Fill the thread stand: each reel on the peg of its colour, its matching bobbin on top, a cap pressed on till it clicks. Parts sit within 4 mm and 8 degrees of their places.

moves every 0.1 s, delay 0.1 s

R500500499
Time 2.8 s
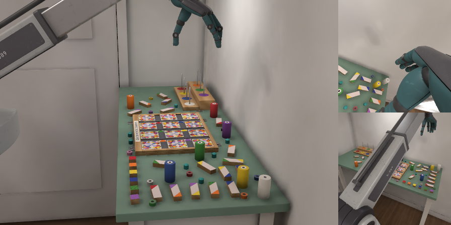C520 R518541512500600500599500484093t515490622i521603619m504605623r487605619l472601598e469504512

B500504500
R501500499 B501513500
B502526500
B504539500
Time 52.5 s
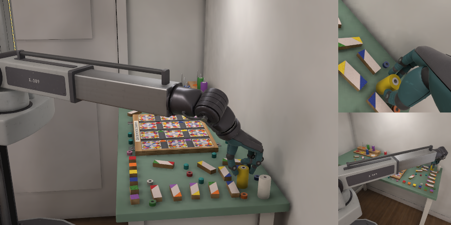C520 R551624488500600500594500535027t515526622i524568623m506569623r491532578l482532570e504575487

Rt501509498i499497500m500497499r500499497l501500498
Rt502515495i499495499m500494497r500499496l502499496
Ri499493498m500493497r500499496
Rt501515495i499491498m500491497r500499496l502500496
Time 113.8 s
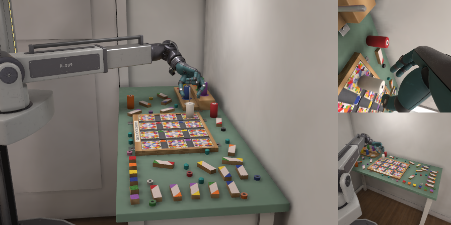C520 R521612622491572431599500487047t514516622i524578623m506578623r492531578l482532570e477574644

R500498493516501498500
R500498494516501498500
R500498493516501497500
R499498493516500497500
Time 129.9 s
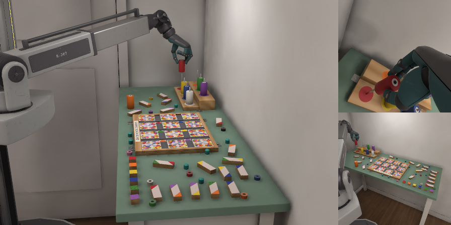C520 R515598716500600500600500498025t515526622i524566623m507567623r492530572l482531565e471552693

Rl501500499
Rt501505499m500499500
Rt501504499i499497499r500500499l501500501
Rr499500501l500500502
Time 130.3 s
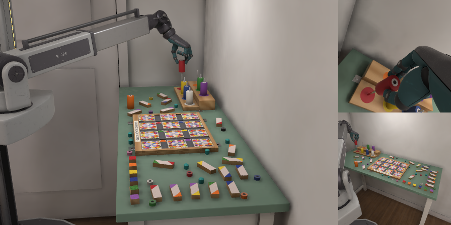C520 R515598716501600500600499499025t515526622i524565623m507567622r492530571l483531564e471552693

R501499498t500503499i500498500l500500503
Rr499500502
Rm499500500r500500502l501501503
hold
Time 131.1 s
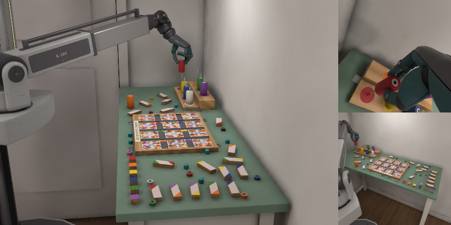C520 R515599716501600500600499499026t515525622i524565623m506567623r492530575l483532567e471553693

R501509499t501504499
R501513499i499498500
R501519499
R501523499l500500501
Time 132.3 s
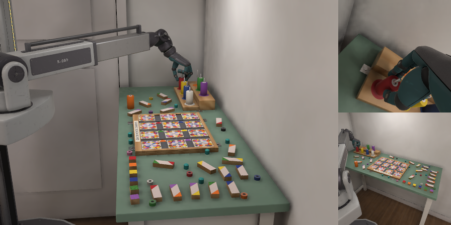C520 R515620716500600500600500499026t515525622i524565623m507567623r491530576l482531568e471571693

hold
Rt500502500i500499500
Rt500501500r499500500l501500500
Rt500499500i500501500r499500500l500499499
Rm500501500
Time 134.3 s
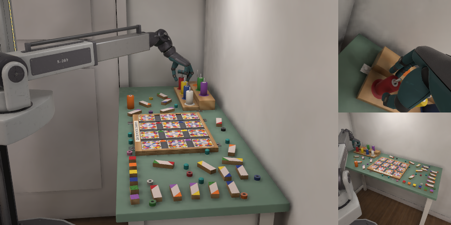C520 R515620716500600500600500499041t515519622i524576624m507575623r491532578l482532570e471571693

R500479498
R496470494500501500500
R490466487500504500500
R479476476500508500500
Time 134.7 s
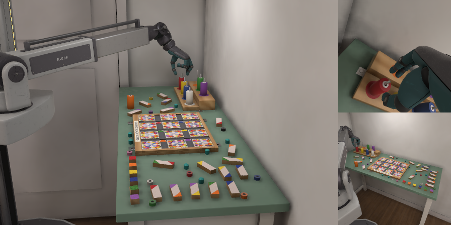C520 R514610714500600500600500497042t515519622i524576624m507576623r491532578l482532570e470564692

R471488467500511500500
R467497463499512500500
R466501462499512500500
R467503462500512500500
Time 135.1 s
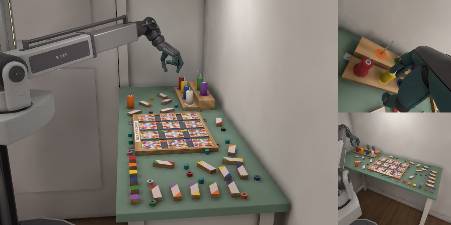C520 R501605700500600500598500481042t515519622i524576624m507576623r491532578l482532570e459558683

R467504462500513501500
R467505462499513501500
R467505463499512501500
R466505462499513501500
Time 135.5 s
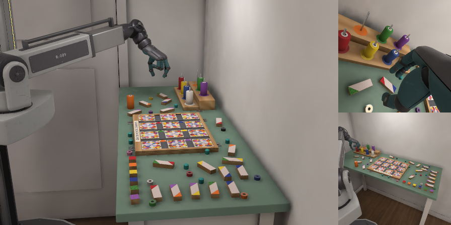C520 R484607682500600501592500461042t515519622i524576624m507576623r491532578l482532570e441560669

R467505462499513500500
R467505462500512500500
R468505463500512501500
R468507463499512501500
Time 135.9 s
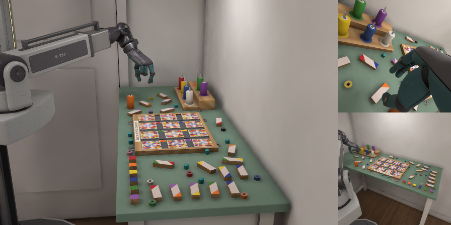C520 R469609665501600501583500444042t515519622i524576624m507576623r491532578l482532570e429563657

R469509465499512501500
R476510472499509501500
R484511481499506501500
R493507490500504501500
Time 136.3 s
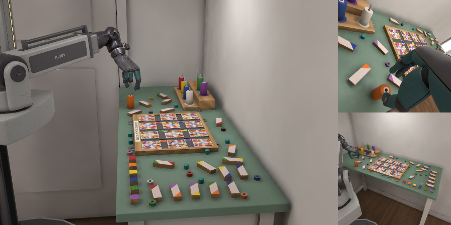C520 R459613654500600500575500434042t515519622i524576624m507576623r491532578l482532570e421565650

R499502496
hold
R501500499
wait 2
R500508500
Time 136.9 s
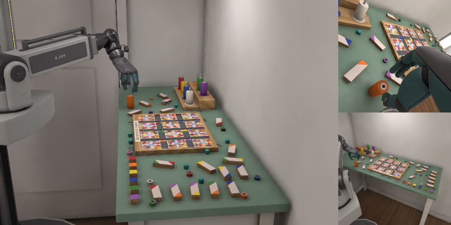C520 R457614653500600500573500432042t515519622i524576624m507576623r491532578l482532570e420567648

R500516501
R501518500
R501517499
R500513499
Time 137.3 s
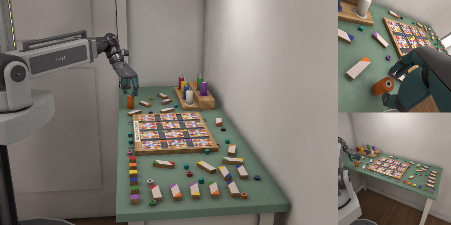C520 R457620653500600500573500432042t515519622i524576624m507576623r491532578l482532570e420571649

R500510499
hold
hold
R501500499
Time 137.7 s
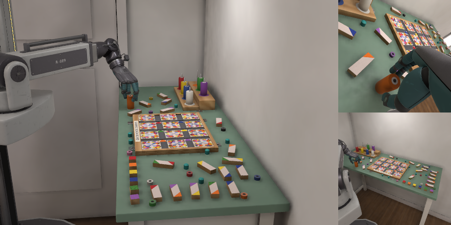C520 R457625653500600500573500432042t515519622i524576624m507576623r491532578l482532570e420575649

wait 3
Rt500505500i500491500m499496500
Rt500506500m499495500
Rt500506500m500495500
Rt500505500m500495500
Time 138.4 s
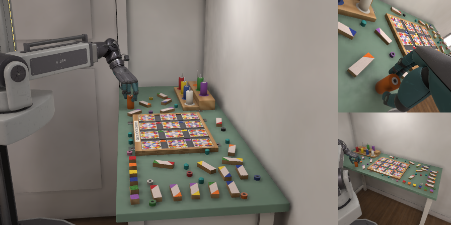C520 R457625653500600500573500432034t515523622i524570624m506573623r491532578l482532570e420575649

Rt500501499i500498499m500499499
Rt501506498i499492499m500497499r500499499l501500500
Rt501509497i499490498m500497498r500499496l501499496
Rt501506498i499494499m500498499l502499496
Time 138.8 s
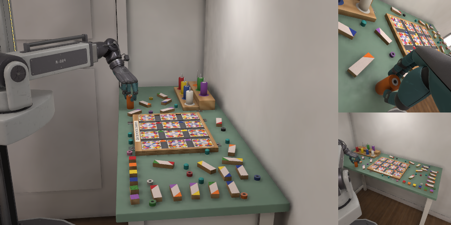C520 R457625653500600500573500432028t515526622i524566623m506570622r491532578l482532570e420575649

Ri499494499m500499500r500499496
Rt501506499r500499496l501500496
Rr500499496l501499496
Rr500499496
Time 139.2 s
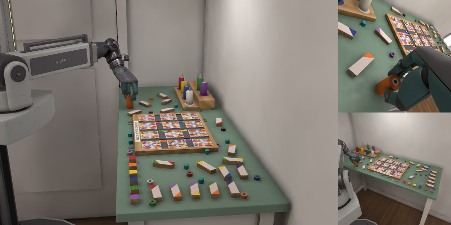C520 R457625653500600500573500432026t515526622i524565623m506568622r491530574l483531564e420575649

Rt501507498r500499496l501500497
R501495499r500499496
R502486500500499500500
R510480506500497500500r500500496
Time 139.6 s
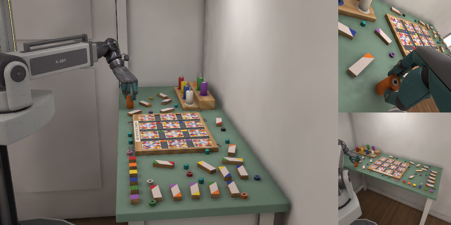C520 R457624653500600500573500432025t514526622i524565623m506568622r491529570l483531561e420574649

R522477514500494500500
R533476522500492500500i499494499
R539478526500490500500t502508499m500499500r500500497l501500500
R541480527500489499500t502509498i499493499r500500496l500500499
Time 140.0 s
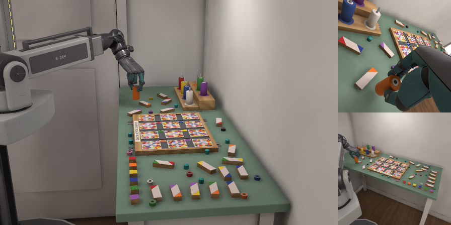C520 R466614660499600500579500439025t514526622i524565623m506568622r492529568l483531560e427566654

R542482528500488499500t502510497m500498499
R542482529501488499500t502510497r500500496l500500499
R542482529501488500500t502508498m500499500
R542483528501489500500
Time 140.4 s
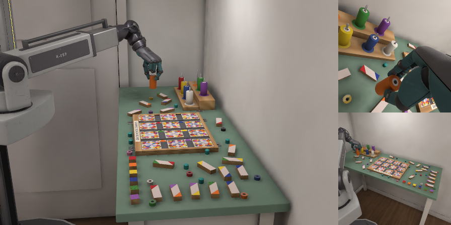C520 R486604674500600499589500455025t515526622i524565623m506567622r492529565l483531558e446557665

R542483528501489499500t502509498l501500500
R543483529501488499500t502508498r500500498
R543482529501488499500
R542482529501488500500t502507499i499495499m500500499l501500501
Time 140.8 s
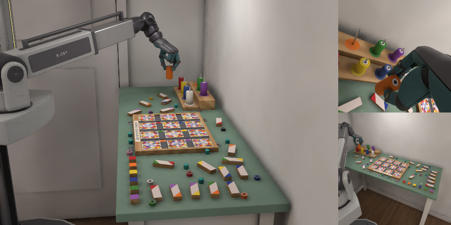C520 R502598686499600499595500469025t515526622i524565623m506567622r492529565l483531557e459552672

R541483528501488500500t501506499m500501500r500501499l501500502
R543485528501488499500r500501500l501500503
R543489529501488499500t501507498
R537496526501490500500r499500500
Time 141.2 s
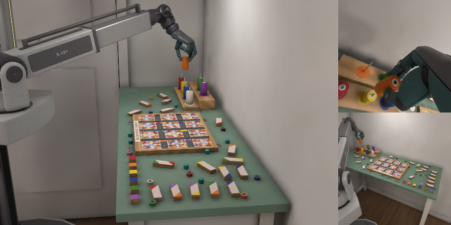C520 R523589700500600499599500489026t515526622i524565623m506568622r492529565l483531558e480544683

R528505518501493500500
R516508510501495499500
R506505504t502508498i499494499m500499500
Rt502509498r500500498
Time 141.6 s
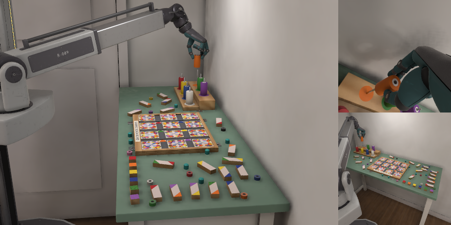C520 R534591708500600500600500499026t515526622i524565623m506568622r492529566l483531559e488545687

Rr500500497l501500500
Rt502508498
hold
R501500499t501506499l500500501
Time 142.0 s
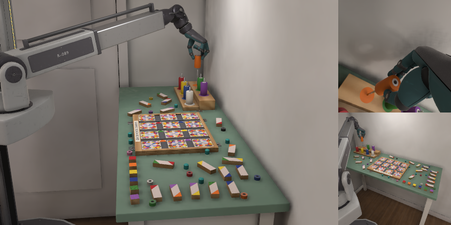C520 R534591708500600500600500499025t515526622i524565623m506567622r492529566l483531558e488546687

R501504498i499495499r500500499
R502507497l500500502
R501509498m500501500r499500500
R501510499t501505499i499496499r499500501l501500503
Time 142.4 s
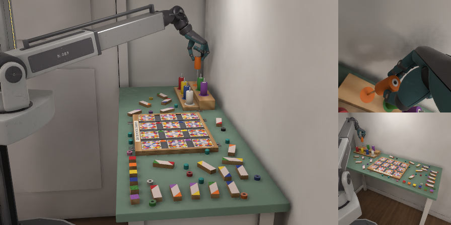C520 R534593708500600500600500499025t515525622i524564623m506567622r492529565l483531558e488547686

R500514499
R500518499r500500501l501501503
R500522499t501508498i499494499m500499500
R501524499t502511497i499493499m500498499r500500498l501501500
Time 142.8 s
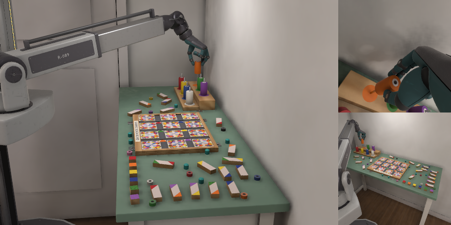C520 R534599708500600500600500499026t515525622i524565623m506568622r492529567l483530560e488553686

R501525499t502512497i499492499m500497499r500500496l501500498
R500523499i499491498m500497499l501500497
R500518499t501510498r500500496
R500511499t501509498m500499500
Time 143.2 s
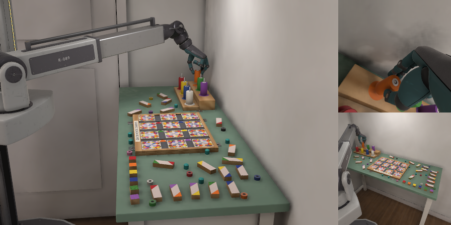C520 R534610708500600500600500499024t515526622i524565623m506567622r492529566l483531559e488562686

R501505499t501508498i499493499
hold
Rt502507498r499500499l501500501
R500500499i499494499r499500500l501500502
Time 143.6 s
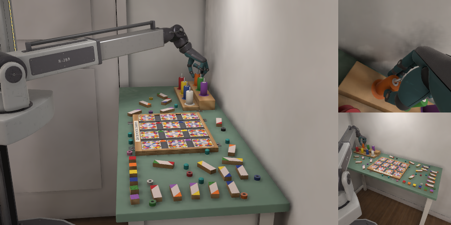C520 R534613708500600500600500499025t514526622i524564623m506567622r492529564l483531557e488565686

Rt502505499i499495499m500501500r499500502l501500503
Rt501505499r500501503l501500504
Rr500501503l501500504
Rt501506499l501500504
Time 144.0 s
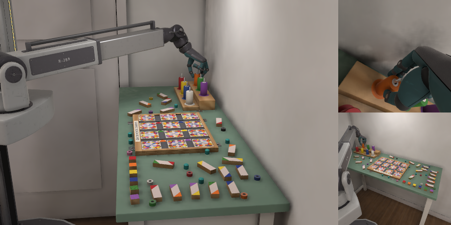C520 R534613708500600500600500499026t515525622i524564623m506568622r492530568l483531560e488565686

R500501499t501508498m500499500l501500502
Rt501509498r500500498l501500500
Ri499494499
Rt502507499m500499500r500500497
Rt501504500i500497500r500500499
Rt500499500i500501500m500501500r500500501l500500501
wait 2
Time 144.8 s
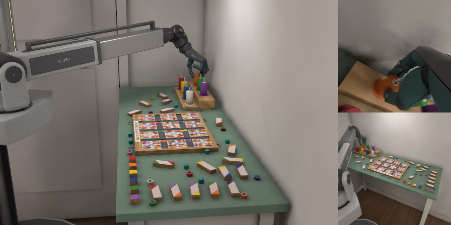C520 R534614708500600500600500499027t514525622i524565623m506568622r492530569l483530561e488565686

Rt500499500i500501500m500502500
R501499499t500499500i500501500
Rt500495500i500506500m500505500
Rt500494500i500510500m500507501r499500503l500500502
Ri500510500r499501504l500501505
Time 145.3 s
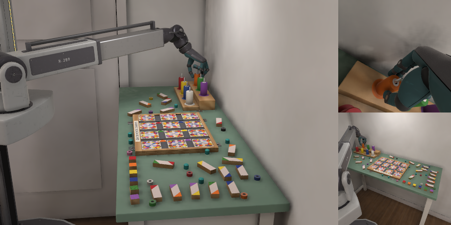C520 R534614708500600500600500499031t514523622i524567623m506570622r492530569l482530562e488565686

Rt501499499i500505499m500503500r499502505
Rt501500500r500501503l500502505
Rr500501503l500502504
Rl500501502
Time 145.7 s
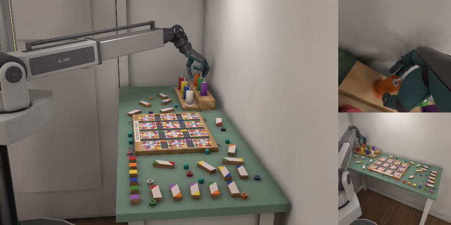C520 R534613708500600500600500499041t515519622i524576623m506576623r492531574l482531566e488565686

Rr500500502l500501502
hold
Rr500500501
Rr500500501
R500494499t500503500i500498501m500498501l500500502
R500483499t500505499i499499500m500499500l501500501
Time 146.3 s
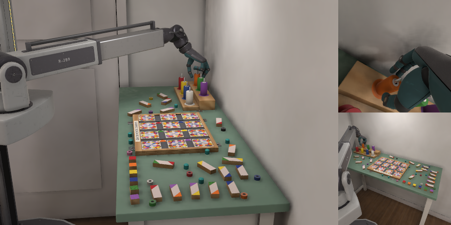C520 R534613708500600500600500499042t515519622i524576623m506575622r492531578l482533569e488565686

R496472498500499500500t500502500l500500501
R489464495500497500500i500499500m500499500
R476470489500494500500l500500501
R462487483500491501500
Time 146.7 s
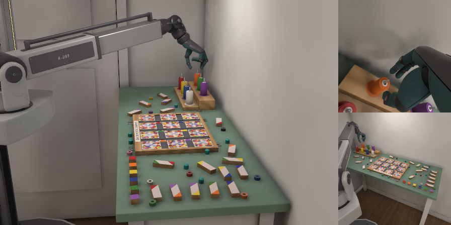C520 R528600706501600500600499504037t515522622i524574623m506574623r492532578l482533570e482553683

R453502480500489501500
R452510480500488500500
R453514480500488500500
R454516481500489501500
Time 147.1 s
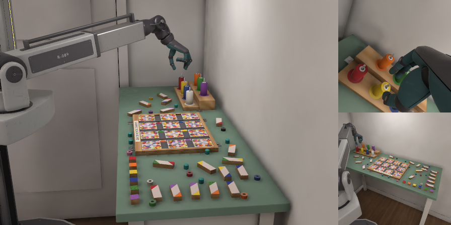C520 R507603697501600500598499522037t515521622i524574623m506573623r492532578l482533571e463557669

R454518481500489501500
R454521481500489501500
R457525482500490501500
R463531483500491501500
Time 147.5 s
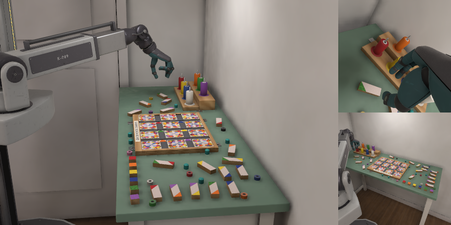C520 R486613689501600500593499537037t515521622i524574623m506573623r492532578l482533571e444565657

R472533487500493501500
R484530493500496501500
R494521497500498501500
R499509498
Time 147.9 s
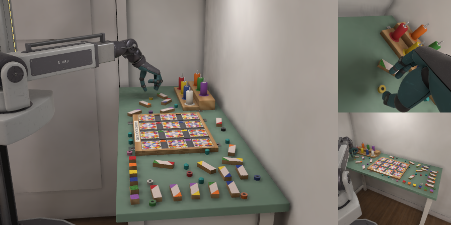C520 R478625686500600500590500544037t515521622i524574623m506573623r492532578l482533571e437576651

hold
R501499499500500500500
hold
R501504498t500504500i500496500m500496500
R501510497t500504499i500495499m500498499r500500499l501500500
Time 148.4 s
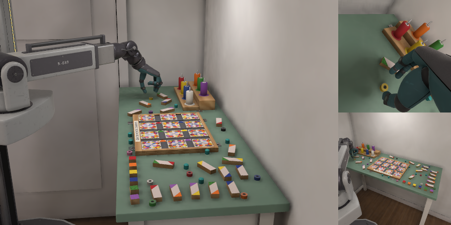C520 R478626686500600500590500544037t515522622i524574623m506573623r492532578l482533571e438576651

R501514497t500509498i499492499m500496499r500499496l501499498
R501515498t500502500i500499500m500499500r499500500l501500500
R501513499t500502500i500499500m500498500r500500499
R501510499t500497501i500502500m500501501r500500501
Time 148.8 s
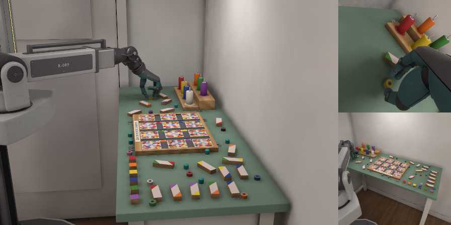C520 R478633685500600500590500544027t515527621i524568623m506570622r491531578l482532570e438582650

R501506499i500501500m500500501l500500501
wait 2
R500501499t500502500i500498500m500497500
R500499498t500504500i500495500m500495500
hold
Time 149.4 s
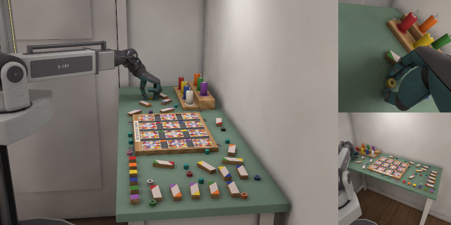C520 R478634685500600500590500544027t515527622i524568623m506569623r492531578l482532570e438583650

R501499499t500504501i500495500m500495500
Rt500503501i500496500m500496500
Rt500503500
Rt500504498i500497499m500497499r500500499l501500500
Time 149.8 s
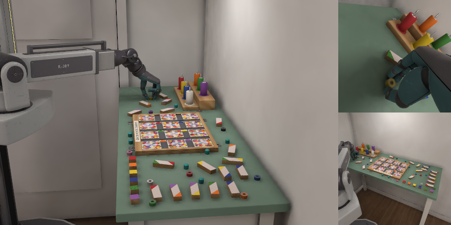C520 R478634685500600500590500544017t515531622i524563623m506562623r492531578l482532570e438582650

Rt501509497i499495499m500495498r500499496l501500497
Rt501510497i499494499m500494498l502499496
Rr500499496
Rr500499496l502500496
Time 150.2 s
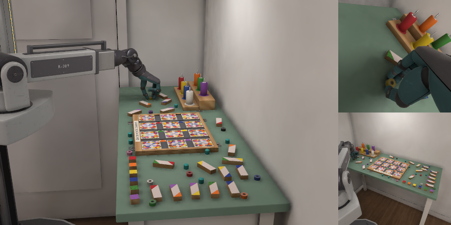C520 R478634685500600500590500544013t516533622i524561623m506561623r492530575l483531567e438582650

Rt500507497i499497499m500496498r500499496l501499496
Rt500505498i500498500m500498499r500499496
Rt500503499i500499500r500499496l501500497
R501498499t500502500m500499500r500500496l500501499
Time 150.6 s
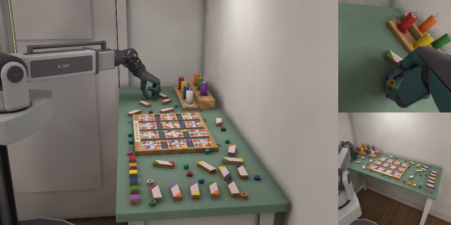C520 R478634685500600500590500544013t515533621i524561623m506561623r492529572l483530563e438582650

R501491499r500500498l500501501
R502482499i499500500m500499500r500501500l500501503
R508471501t500502499r499501501
R516463504r499501502l500500504
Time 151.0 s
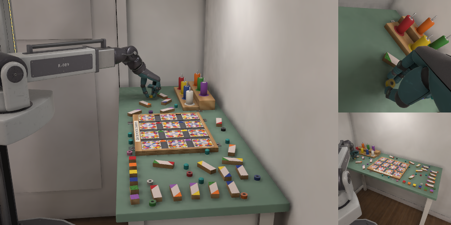C520 R479628685500600500590500544014t515532622i524561623m506561623r492530571l483531563e439576651

R527463507t500501500m500500499r499500502
R537467509t500502500i500499500r500500502l500500503
R544472511t500505499i500498500m500498499r500500499
R546478512t500507498r500500497l501500499
